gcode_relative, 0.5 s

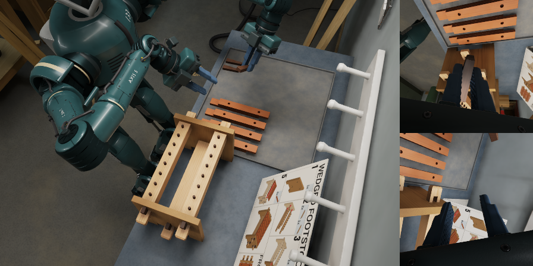R 420 -50 1138, 68 24 -70, 54 48 69, 38. L 497 100 1089, -23 -44 -87, 89 -46 -1, 13. Base. Camera 663 -594 1863, -24 46 -86, 93 37 -7

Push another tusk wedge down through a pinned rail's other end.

T1 G91 G1 X19.0 Y88.9 Z-14.5 A6.4 B-13.0 C12.4 S37.8
T2 G91 G1 X0.0 Y0.0 Z0.0 A0.0 B0.0 C0.0 S0.0
